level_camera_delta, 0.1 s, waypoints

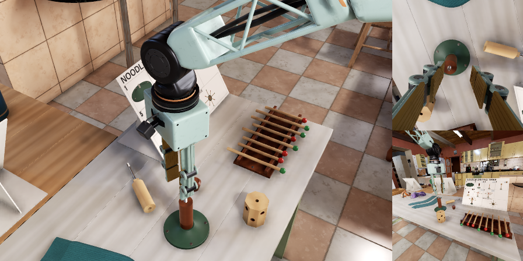R -39 676 569, 0 100 0, -54 0 84, 53. Camera 856, 0 67 74, 100 0 0

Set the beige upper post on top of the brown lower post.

R493495505500461500500
